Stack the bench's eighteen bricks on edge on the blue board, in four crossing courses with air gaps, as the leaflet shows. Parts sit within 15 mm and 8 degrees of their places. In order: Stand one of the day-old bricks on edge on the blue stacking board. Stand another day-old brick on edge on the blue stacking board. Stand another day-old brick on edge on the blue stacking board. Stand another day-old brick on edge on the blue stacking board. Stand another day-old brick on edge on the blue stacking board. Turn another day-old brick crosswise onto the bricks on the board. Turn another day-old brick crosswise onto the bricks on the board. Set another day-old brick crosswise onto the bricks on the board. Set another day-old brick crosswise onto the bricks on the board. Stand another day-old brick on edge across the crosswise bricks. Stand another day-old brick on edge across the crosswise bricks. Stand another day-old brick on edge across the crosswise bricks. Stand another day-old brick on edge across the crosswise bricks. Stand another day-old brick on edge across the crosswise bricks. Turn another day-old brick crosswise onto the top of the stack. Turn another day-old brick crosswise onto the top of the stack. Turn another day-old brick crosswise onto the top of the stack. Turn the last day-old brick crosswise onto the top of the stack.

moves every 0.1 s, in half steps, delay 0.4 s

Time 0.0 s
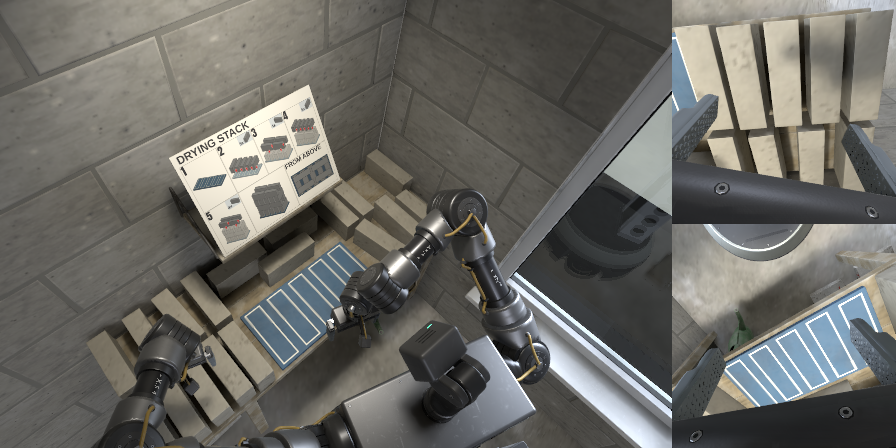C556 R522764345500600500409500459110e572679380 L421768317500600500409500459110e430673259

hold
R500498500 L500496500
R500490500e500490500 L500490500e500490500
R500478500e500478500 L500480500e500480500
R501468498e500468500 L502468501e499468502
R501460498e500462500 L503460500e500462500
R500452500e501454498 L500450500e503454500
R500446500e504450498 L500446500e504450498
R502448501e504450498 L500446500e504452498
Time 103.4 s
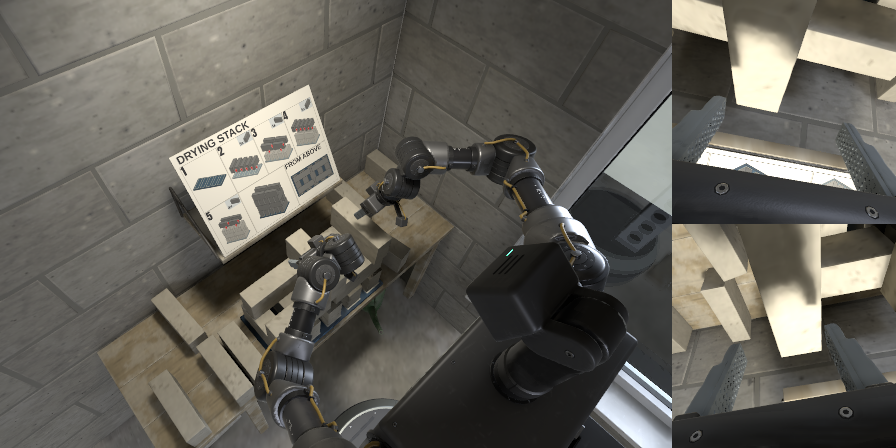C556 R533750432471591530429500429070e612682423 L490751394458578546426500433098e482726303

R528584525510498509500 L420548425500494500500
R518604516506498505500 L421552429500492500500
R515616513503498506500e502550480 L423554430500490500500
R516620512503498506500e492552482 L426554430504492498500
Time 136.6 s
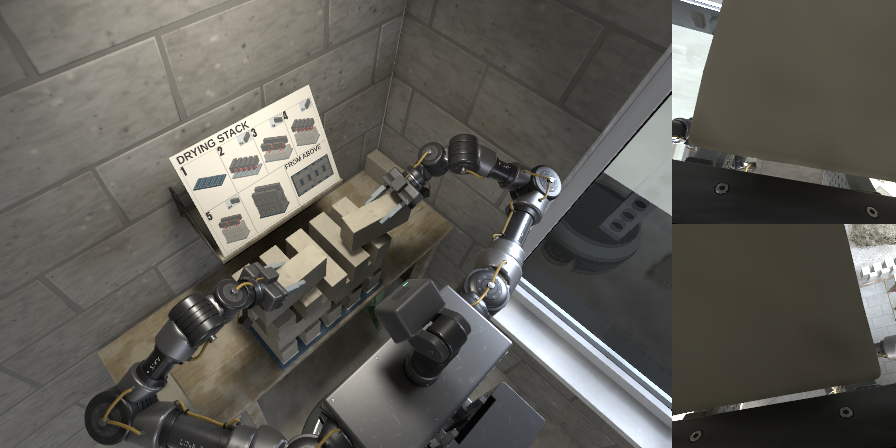C556 R534735414432555452557499418060e643714429 L485735369560555558430500572060e406724288

R504506490e500504500 L504512490e498516493
R507510493e506504497 L500506492e498512493
R505510494e506506497 L498502493e497508492
R504506496e504504498 Le498504496
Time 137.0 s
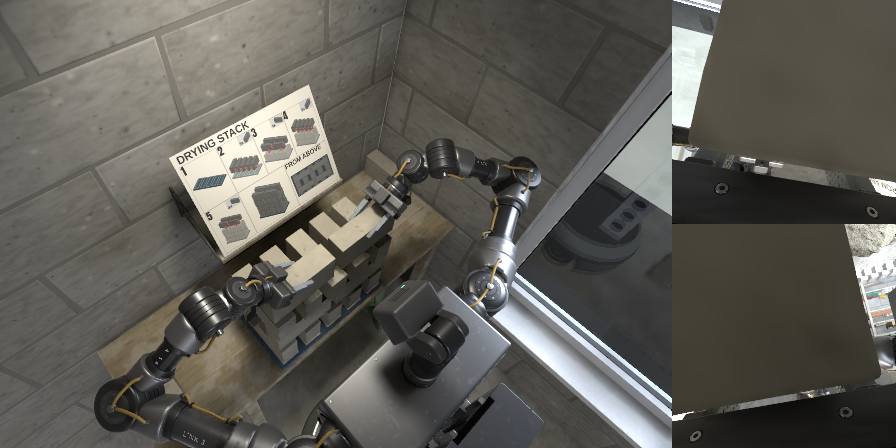C556 R525737405438555443567499426060e632714435 L489738371562554556432501574060e407727292

R504500498e503502500 L500498494e497502497
R504498498 Le498502496
hold
hold
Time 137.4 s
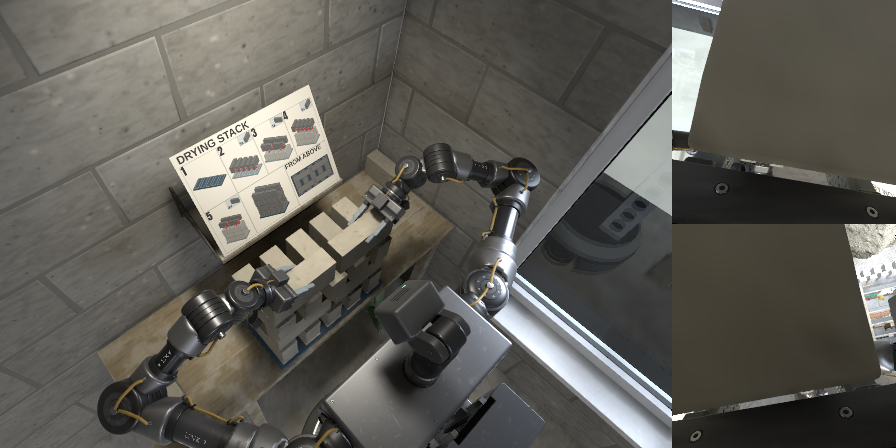C556 R525741404438554443568499426060e632715435 L489742371562554557433500574060e407730292

hold
R500508497501500499522 L501506496500500500522
hold
hold
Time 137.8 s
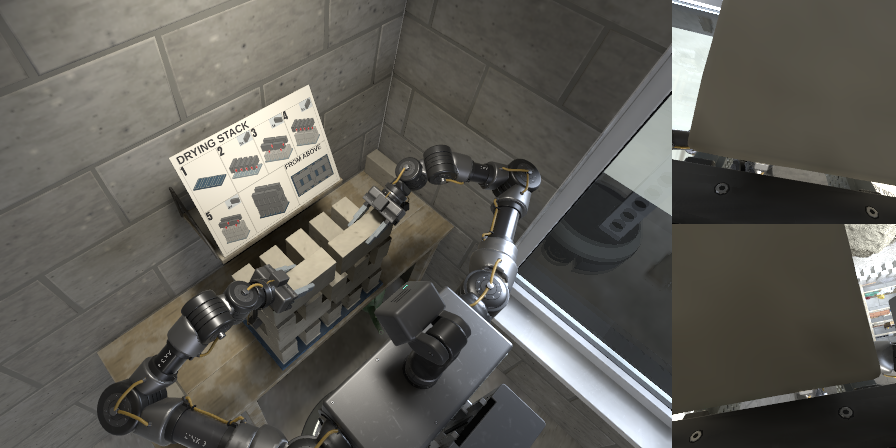C556 R526741404438554443568500426060e633716435 L489742370562554557433500574060e407730292

hold
R500500497
hold
hold
hold
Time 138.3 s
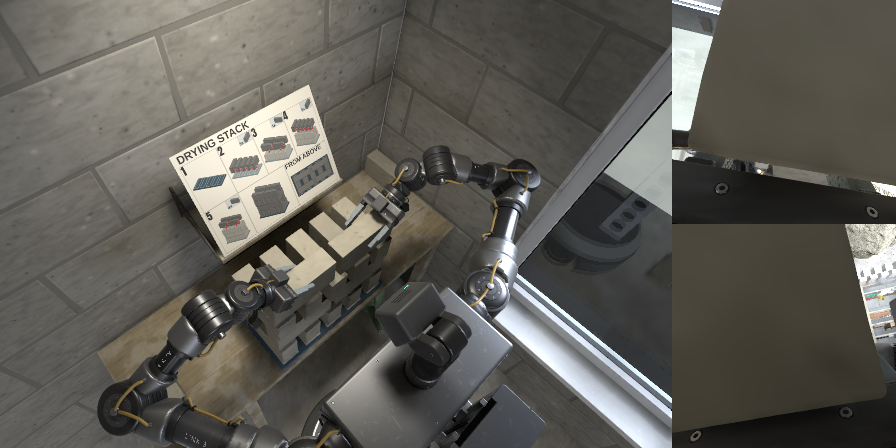C556 R525742403438554443568500426082e633716435 L489742370562554557433500574060e407730292

R501496501 L500498500
R503488503 L500490503
R502486504 L500488503
L499492501
hold
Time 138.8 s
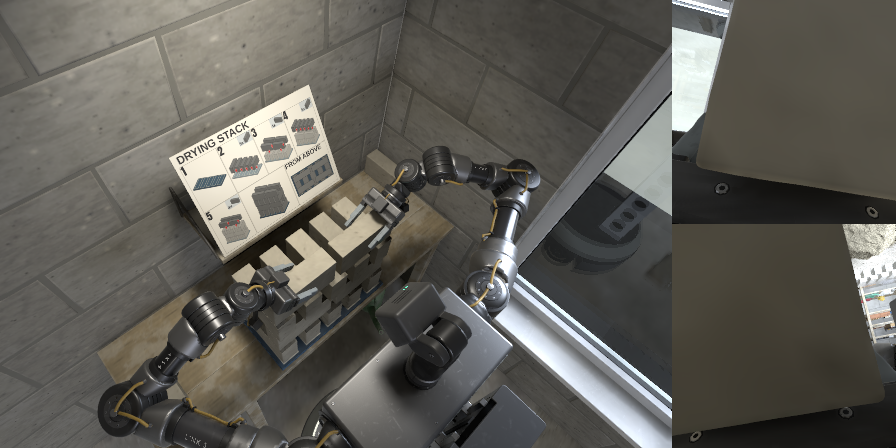C556 R525743403438554443568500426082e633716435 L489742370562554557433500574082e407731291

hold
hold
R501498499 Le497490494
Le492472485
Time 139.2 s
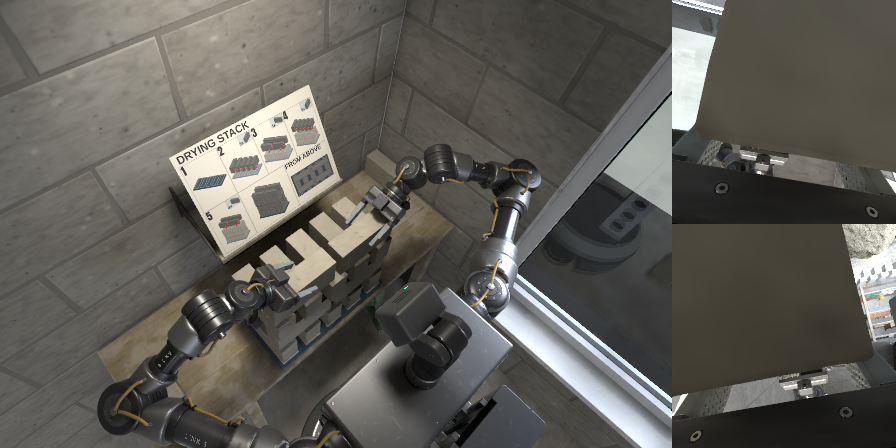C556 R526741404438554443568500426082e633716435 L489741370562554557433500574082e407730292

Le489450479
Le487438475
Le492434474
Le495434476
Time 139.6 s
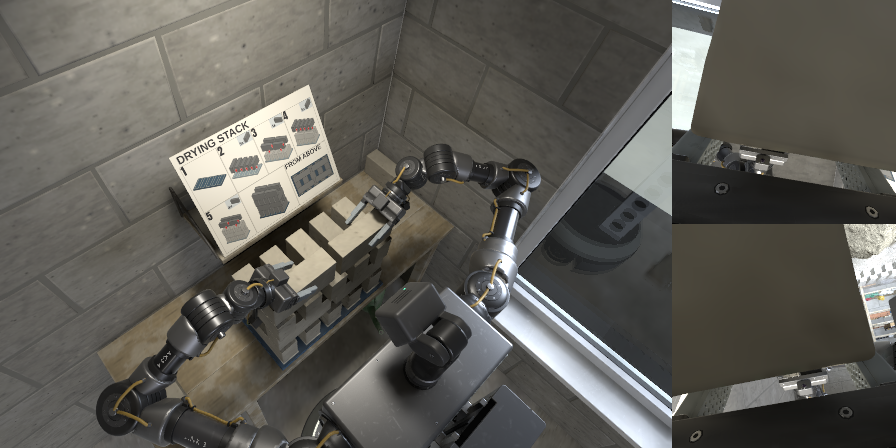C556 R526741404438554443568500426082e633716435 L489741371562554557433500574082e407729292

Le499434480
Le502432483
L501500499e503434484
Le508434488
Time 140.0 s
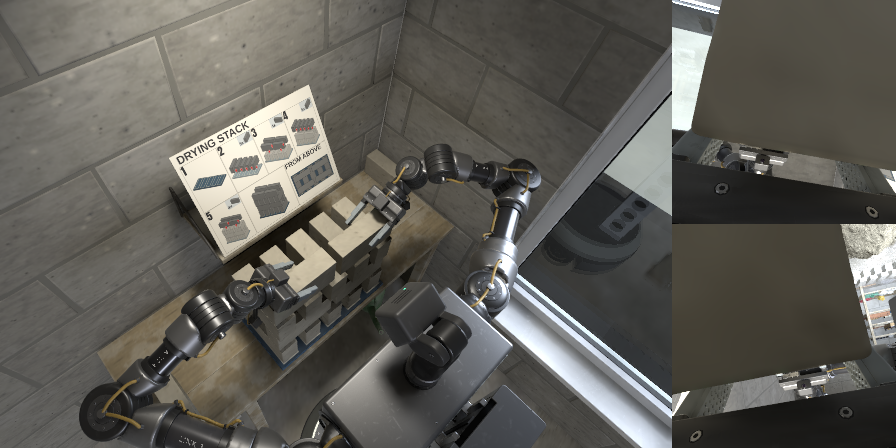C556 R526741404438554443568500426082e633716435 L489741371562554557433500574082e405718287

Le507454493
hold
hold
R499484499499500501520 L499484499500502500492
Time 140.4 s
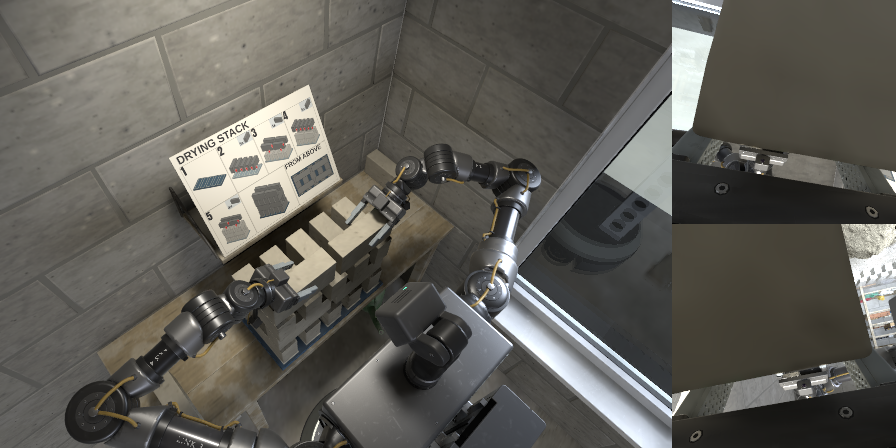C556 R526741404438554443568500426082e633715435 L489741371562554557433500574082e405705284

R500466500 L499466499
R500446503500500500500 L499446499500500500500
R503434508500502500500 L494434495500496500500e510454482
R507436528500506500500 L477434487497492503500e507448463
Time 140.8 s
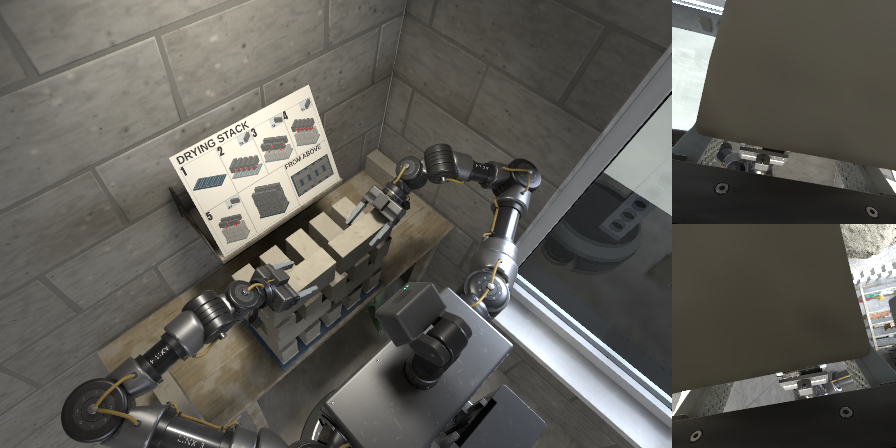C556 R526740404438554443568500426082e633716435 L489741370562554557433500574082e406699283

R512448552500512500500 L456444474496486504500e504456445
R520470580500522500500 L436468464495476506500e499470426
R523492599500528500500 L423492457492470506500
R525508612500534500500 L416506456489466509500
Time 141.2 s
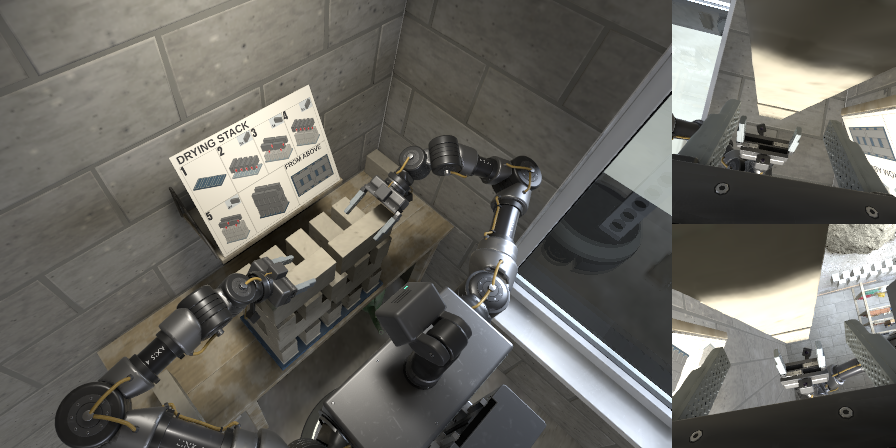C556 R526731404438554443567500426102e632713435 L489731370562554557432500574074e407693281

R527516616500538500500 L416512459488464508500
R527518616500540500500 L419514462488462508500
R527518613501542499500 L420516463486462506500
R525528601501540499500 L425514464486464506500e511484456
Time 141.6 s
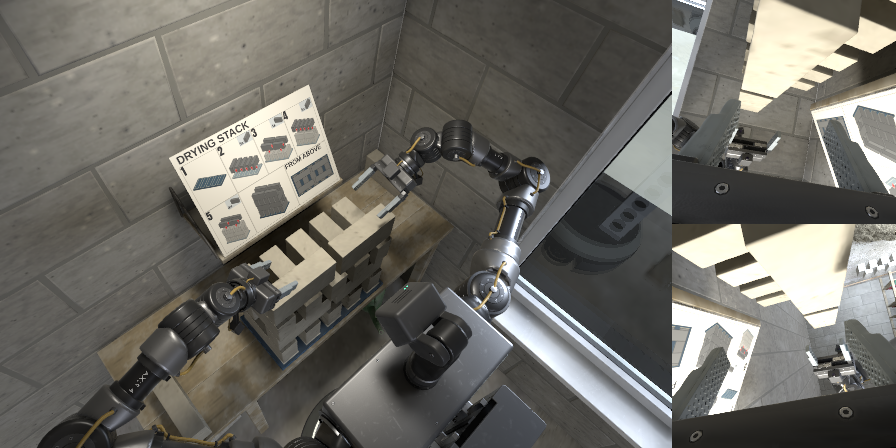C556 R530725422429554454555500416102e636711433 L475724362549559564420500561074e407687267

R523542594501538499500 L428516467486466506500
R521560590500536500500 L435528468486470506500
R521574590500536500500 L439546469486472504500
R523584591500536500500 L438570468486472504500
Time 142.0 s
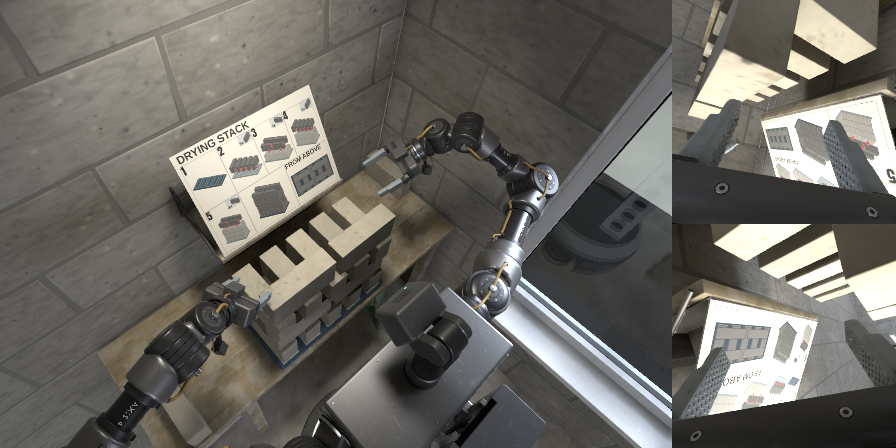C556 R535728444420554475530500405102e642712430 L459727354529567568408501538074e408685254

R523586591501536501500 L436586466487472502500
R523584588501536501500 L436594464486470501500e492532488
R524586589501538499500 L437596462486468501500
R526584591504538498500 L437596462486466501500
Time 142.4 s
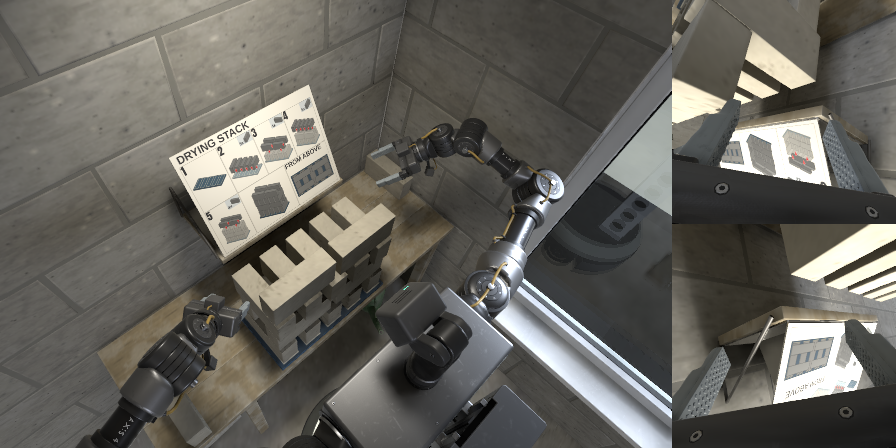C556 R540740462416554495506499400102e646716427 L446734348513574566402501518074e409685248

R526586591507536498500e496512504 L439598461486466501500
R526586588510536498500 L437596456486462498500
R526584588510536498500 L438594455486462498500
R528586588508534497500 L441596452487460496500
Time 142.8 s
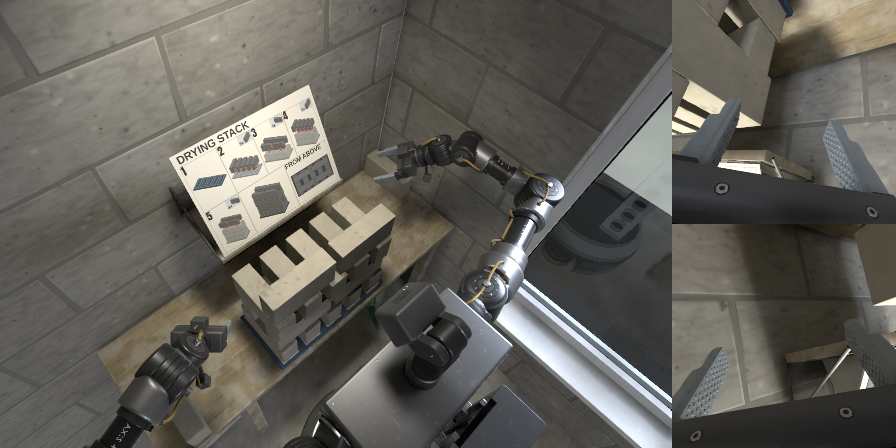C556 R544755478417554513485500401102e648720426 L434750342501579561400501500074e407692245

R529584591508532497500 L444596452487460496500e494534497
R527584589507532495500 L447594449490462496500
R527584589507532495500 L448594447490464496500
R527584586508530494500 L449596443490466496500
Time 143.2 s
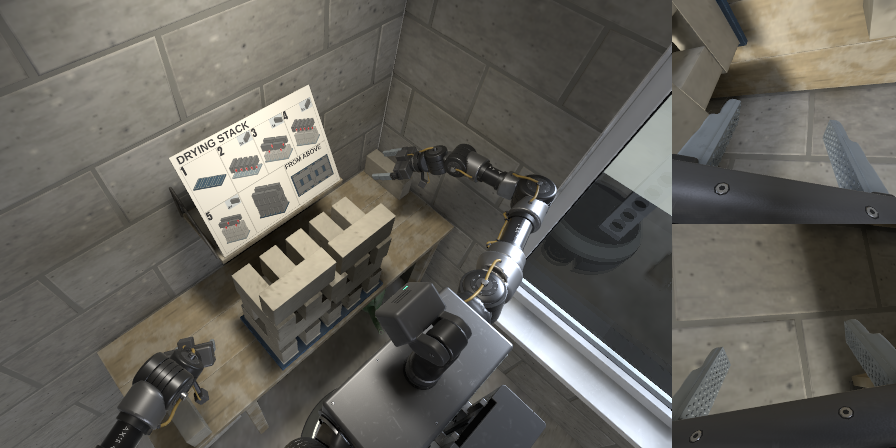C556 R549772496423554535461505408102e646723427 L422770333487585552403501475074e405700243

R527582584508526494500 L453592444491470495500
R524576578508522494500 L461582448494476495500
R520564564507518495500 L470568456496482496500
R515548549506514497500e448530512 L478552464497488497500e503518484
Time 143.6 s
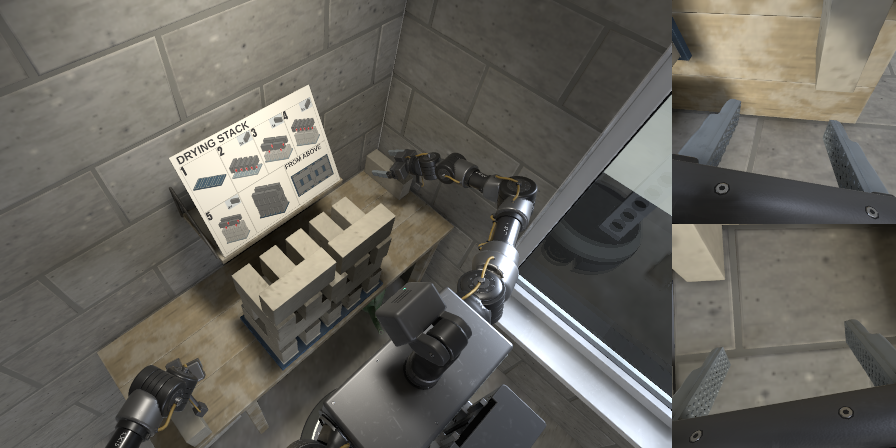C556 R555788514434554553443510419102e638730431 L411789323478589540413501450074e404709241

R510534533501510499500 L485538475497492497500
R504518520 L491520486
hold
hold
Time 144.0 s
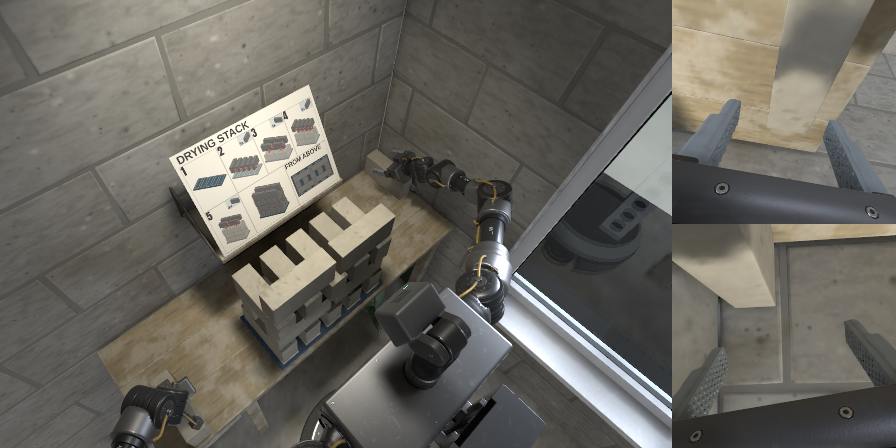C556 R560804531446553565431517430102e627739435 L403807312474592531424501435074e405717237

hold
hold
R507508507501502499500 L501526501500500503500
R515516513 L501550501
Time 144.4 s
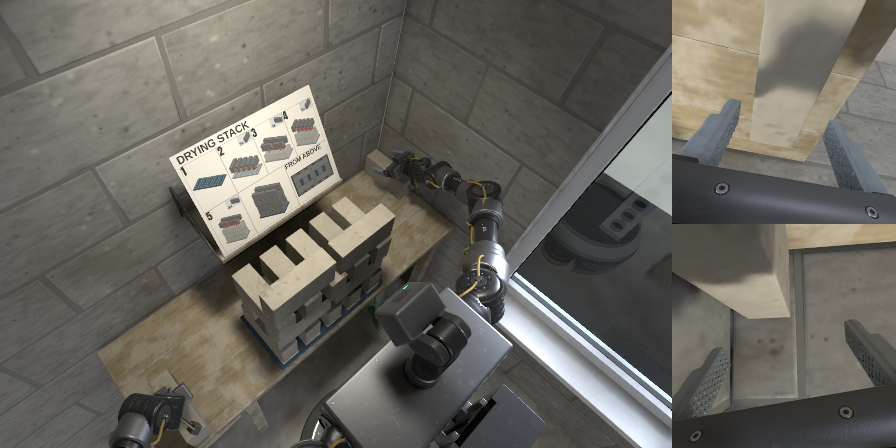C556 R561808534448553567429517432102e621742436 L401811309475592529426501433074e405719235

R513532512500502500500 L503562500
R506542508 L501556501
R501550501 L500544500
R500542500 L500528500
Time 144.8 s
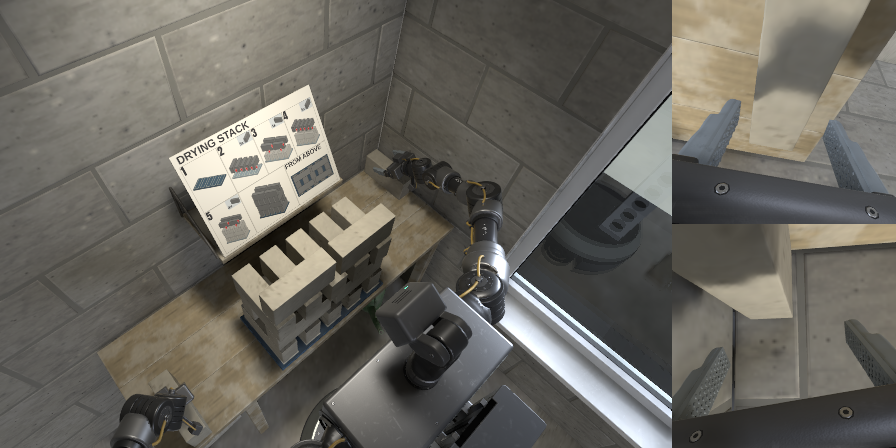C556 R562809535449553568429518432102e621742436 L401814309474592529426500433074e405719236

R501532499 L501514499
R500520500
hold
R500504500
